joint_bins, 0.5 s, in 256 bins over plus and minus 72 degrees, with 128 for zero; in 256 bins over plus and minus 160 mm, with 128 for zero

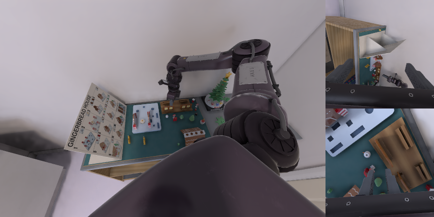R joints 104 64 -125 91 -67 6 -95, 467 -405 143, 0 1 -100, 52 -85 -1, 23. L joints 105 146 -87 122 -72 47 137, 262 438 365, 66 -56 -50, 45 -23 86, 110. Torso joints 862. Base. Head -38 52. Camera 112 -46 716, 48 -38 -79, -61 -79 0

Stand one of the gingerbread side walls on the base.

122 144 128 112 131 129 56 53 128 128 128 128 128 128 128 255 128 128 128 128 128 128
